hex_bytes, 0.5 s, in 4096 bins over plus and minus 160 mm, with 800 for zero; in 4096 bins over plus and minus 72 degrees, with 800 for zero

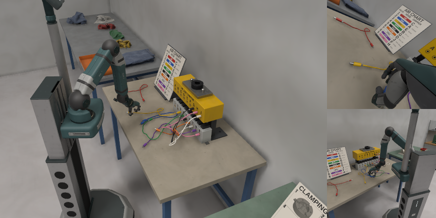R -219 1178 1682, -4 100 6, 65 -2 76, 15, tips 17 26 107, 17 68 108, 6 43 74. Base. Camera 2060, -1 56 83, 100 1 0

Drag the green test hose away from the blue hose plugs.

32C6187D47D0A1BC86D98800800800800800800800800800800800800
